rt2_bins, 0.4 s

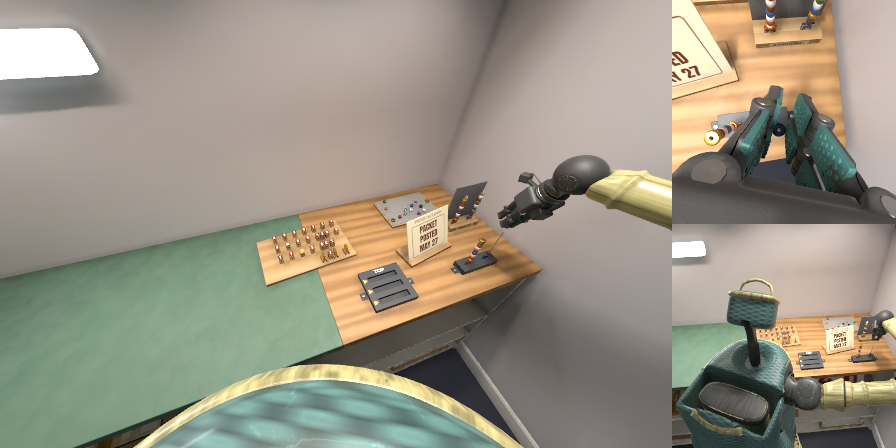R 736 -457 198, 40 4 -91, 8 -100 -1, 15. Base. Camera 133 10 669, 73 10 -68, 14 -99 0

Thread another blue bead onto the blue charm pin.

0 124 129 117 128 128 128 227 128 128 128
